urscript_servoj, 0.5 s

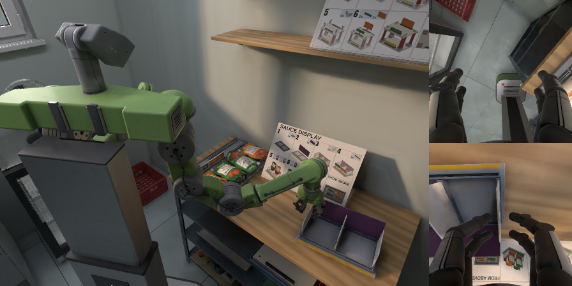R joints 75 6 37 74 137 140 -12, 252 -653 103, 21 -9 -97, 38 92 0, 30, tips 18 -23 147, 18 23 146, -18 23 146, -18 -24 147. L joints -3 21 66 21 127 139 -141, 612 172 186, 0 0 -100, 0 -100 0, 126, tips 18 74 147, 18 -74 147, -18 -74 147, -18 74 147. Torso joints 738. Base. Camera -556 -487 931, 81 21 -54, 22 -97 -5
servoj([1.3035, 0.1101, 0.6449, 1.2995, 2.3863, 2.4476, -0.2093]) # right
rq_move(195) # right
set_thumb([0.018, -0.023, 0.147]) # right
set_index([0.018, 0.023, 0.146]) # right
set_middle([-0.018, 0.023, 0.146]) # right
set_ring([-0.018, -0.024, 0.147]) # right
servoj([-0.0455, 0.3648, 1.1588, 0.3716, 2.2092, 2.4313, -2.4578]) # left
rq_move(0) # left
set_thumb([0.018, 0.074, 0.147]) # left
set_index([0.018, -0.074, 0.147]) # left
set_middle([-0.018, -0.074, 0.147]) # left
set_ring([-0.018, 0.074, 0.147]) # left
set_torso([0.738])
set_base([0.000, 0.000, 0.0000])

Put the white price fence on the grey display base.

servoj([1.0641, -0.2041, 0.8135, 1.5694, 2.1910, 2.6422, -0.1024]) # right
rq_move(194) # right
set_middle([-0.018, 0.024, 0.146]) # right
servoj([-0.0467, 0.3645, 1.1594, 0.3717, 2.2084, 2.4318, -2.4570]) # left
set_base([0.000, 0.000, -0.0003])
